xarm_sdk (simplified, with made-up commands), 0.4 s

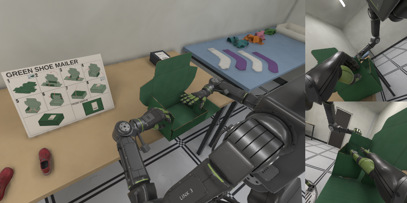R 420 -119 806, -27 55 -79, 13 83 54, 48, tips 68 88 87, 34 145 94, 6 157 98, -23 148 93, -51 128 73. L 361 163 913, 3 -70 -71, -4 71 -70, 14, tips 15 -32 125, 21 -61 126, 4 -61 125, -12 -62 122, -28 -64 109. Base. Camera -10 579 1516, 57 -49 -66, -57 -81 12
right.set_servo_cartesian([420.3, -118.8, 805.6, 145.9, -17.2, -177.2])
right.set_gripper_position(423)
right.move_thumb(68.4, 88.4, 86.6)
right.move_index(34.5, 145.3, 94.3)
right.move_middle(5.8, 157.1, 97.7)
right.move_ring(-22.9, 147.9, 93.2)
right.move_little(-50.5, 127.5, 73.1)
left.set_servo_cartesian([361.1, 162.7, 913.3, -135.3, -0.4, -177.0])
left.set_gripper_position(125)
left.move_thumb(15.4, -32.3, 124.5)
left.move_index(21.0, -61.5, 125.7)
left.move_middle(4.1, -61.4, 125.1)
left.move_ring(-12.4, -62.2, 121.8)
left.move_little(-28.1, -64.0, 109.4)
base.move(0.0, 0.0, 0.0)

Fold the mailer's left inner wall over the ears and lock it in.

right.set_servo_cartesian([417.4, -118.6, 798.1, 146.1, -18.5, -177.2])
right.set_gripper_position(458)
right.move_thumb(69.8, 84.1, 89.1)
right.move_index(34.7, 146.2, 92.9)
right.move_middle(5.8, 157.2, 97.8)
right.move_ring(-23.1, 147.6, 93.0)
right.move_little(-50.2, 125.3, 79.9)
left.set_servo_cartesian([366.5, 134.3, 911.4, -135.9, -0.4, -177.5])
left.set_gripper_position(123)
left.move_thumb(15.3, -32.5, 124.5)
left.move_middle(3.2, -62.4, 125.1)
left.move_little(-28.0, -64.0, 109.4)
